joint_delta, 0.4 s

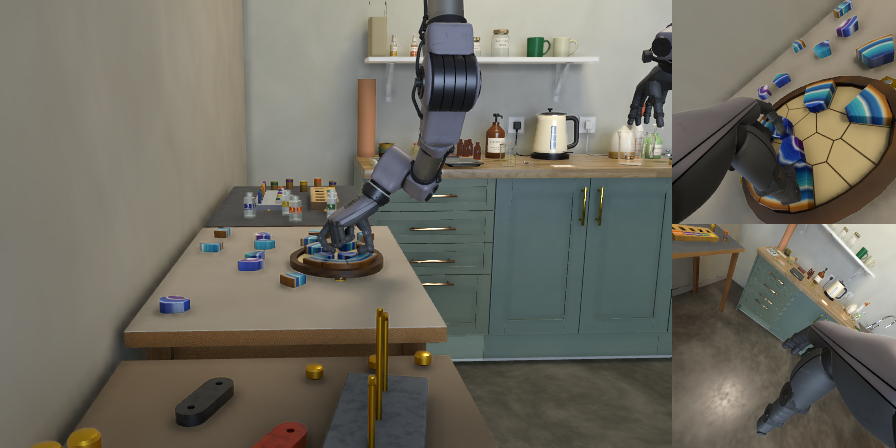R joints -32 43 136 16 -63 34, 344 -357 303, 0 0 -100, 100 0 0, 96, tips 15 -12 123, 26 105 124, 5 106 125, -16 106 122, -40 102 103. L joints -29 1 83 -42 -63 114, 173 379 24, 0 0 -100, 2 -100 0, 30, tips 15 -16 108, 24 -76 109, 5 -45 63, -12 -43 56, -28 -41 51. Torso joints 742. Base. Camera -1192 473 375, 98 -5 -20, -5 -100 0

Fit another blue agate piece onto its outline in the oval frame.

L498500508502496496501t500500500i500499500m500500502r500500502l500500502 B500500500
